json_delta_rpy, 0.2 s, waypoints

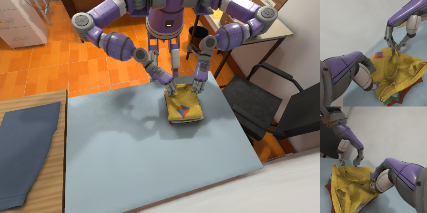R 522 -63 127, 30 34 -89, 71 54 45, 3, tips 16 41 122, 21 58 124, 4 59 124, -13 56 122. L 507 64 111, 21 -11 -97, -94 26 -23, 34, tips 15 -22 124, 21 -72 125, 4 -72 126, -13 -72 122. Base. Camera 949 -199 758, -47 9 -88, 13 99 4

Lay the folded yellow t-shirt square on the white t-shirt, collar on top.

{"right": {"position": {"x": -0.1, "y": 0.1, "z": 0.0}, "grip": 0.00, "thumb": {"thumb_x": 0.3, "thumb_y": 3.6, "thumb_z": -1.2}, "index": {"index_x": -0.2, "index_y": -2.7, "index_z": -0.9}, "middle": {"middle_x": 0.0, "middle_y": -1.0, "middle_z": -0.4}, "ring": {"ring_x": 0.0, "ring_y": 0.6, "ring_z": -0.1}}, "left": {"position": {"x": -1.0, "y": -0.2, "z": -12.4}, "rotation": {"roll": 0.3, "pitch": 1.2, "yaw": 0.5}, "thumb": {"thumb_x": 0.2, "thumb_y": -0.3, "thumb_z": 0.0}, "index": {"index_x": 0.0, "index_y": 0.5, "index_z": 0.0}, "middle": {"middle_x": 0.0, "middle_y": 0.1, "middle_z": 0.0}, "ring": {"ring_x": 0.0, "ring_y": 0.7, "ring_z": 0.0}}, "base": {"forward": 0.1, "left": -0.2, "turn_left": 0.0}}
